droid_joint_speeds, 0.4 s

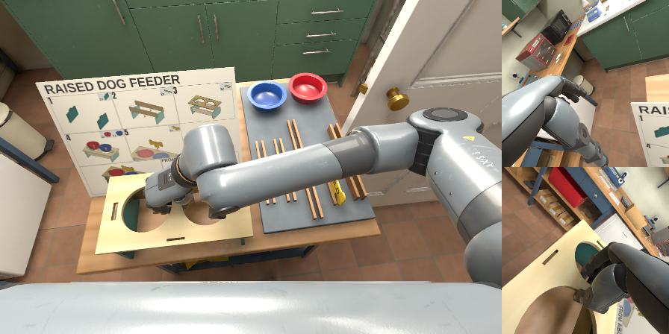R joints 60 29 -83 124 49 -54 8, 318 165 112, 12 1 -99, -18 98 -1, 16, tips 18 29 123, 25 62 124, 6 61 124, -13 37 59. L joints 33 134 -42 128 81 -53 79, 468 500 333, 0 0 -100, -71 -70 0, 96, tips 17 13 122, 29 -106 123, 6 -107 125, -18 -107 121. Torso joints 746. Base. Head 0 60. Camera 117 0 624, 50 0 -86, 0 -100 0

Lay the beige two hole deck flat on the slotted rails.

[0.00, 0.01, 0.00, -0.01, 0.04, 0.03, -0.04, 0.99, 0.000, 0.000, 0.000, 0.000, 0.000, 0.000, 0.000, 0.000, 0.000, 0.000, 0.000, 0.000, 0.00, 0.00, 0.00, 0.00, 0.00, 0.00, 0.00, 0.00, 0.000, 0.000, 0.000, 0.000, 0.000, 0.000, 0.000, 0.000, 0.000, 0.000, 0.000, 0.000, 0.000, 0.000, 0.000, 0.000, 0.00, 0.00]
